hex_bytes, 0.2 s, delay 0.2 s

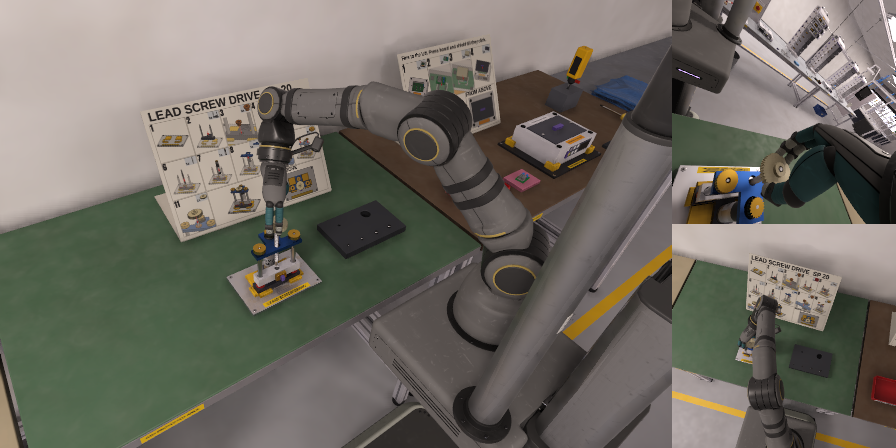R -62 607 679, 0 100 0, -6 0 -100, 34, tips 13 16 104, 20 62 105, 5 62 105. Base. Camera 788, 6 66 75, 100 -9 0

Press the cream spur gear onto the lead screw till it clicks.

80080181D7F880B800C3D800800800800800800800800800800800800
